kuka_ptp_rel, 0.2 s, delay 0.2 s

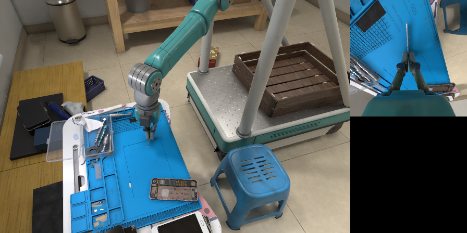R joints -37 23 55 0 -78 155, 774 363 24, 1 1 -100, -89 46 0, 1. Camera 859 895 673, -21 -66 -72, -95 30 1

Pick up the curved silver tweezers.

GRIP(0.1)
